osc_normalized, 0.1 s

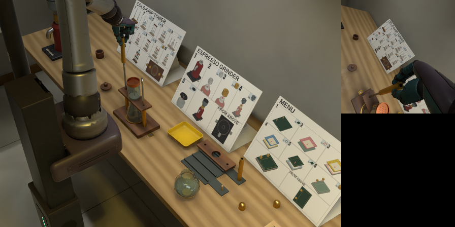R 418 359 393, 1 -1 -100, 86 51 0, 9, tips 14 33 125, 24 55 126, 6 58 125, -11 43 56, -22 42 51. Base. Camera -359 -1049 1377, 44 61 -65, 81 -59 0

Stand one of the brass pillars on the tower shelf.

[0.001, -0.001, -0.012, 0.000, 0.000, 0.000, 1.00, 0.000, 0.000, 0.000, 0.000, 0.000, 0.000, 0.000, 0.000, 0.000, 0.000, 0.000, 0.000, 0.000, 0.000, 0.000, 0.000, 0.000, 0.000]
